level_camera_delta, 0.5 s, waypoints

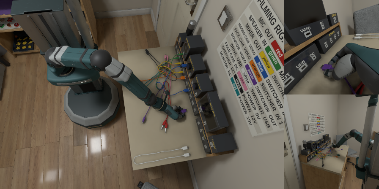R 289 984 291, 78 55 30, 35 0 -94, 7, tips 16 30 124, 15 62 125, 6 44 74. Base. Camera 996, 3 92 38, 100 -4 0

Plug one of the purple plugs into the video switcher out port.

R500501500500500500493t500513496i502488496m500500495 B500500500
